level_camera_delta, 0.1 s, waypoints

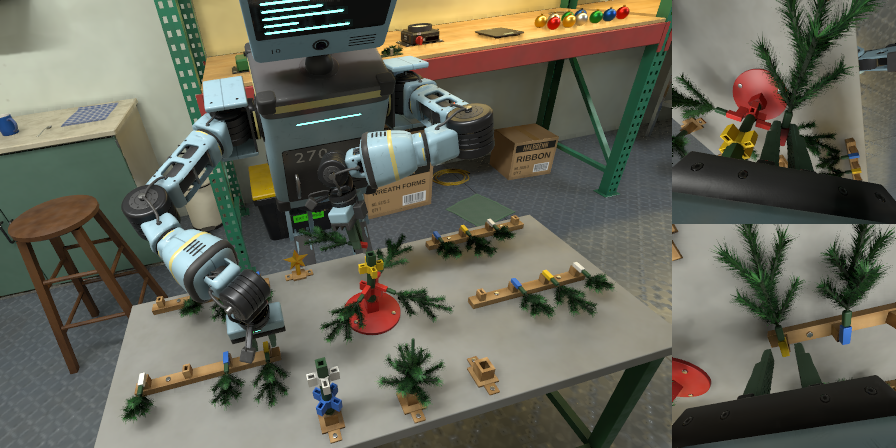R -226 690 568, -6 97 25, -97 0 -24, 30. L 2 592 787, 20 98 -8, 38 -1 92, 11. Base. Camera 769, -5 56 83, 100 9 0

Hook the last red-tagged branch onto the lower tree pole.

R500500500501499500500 L482531450501517504489 B500500500
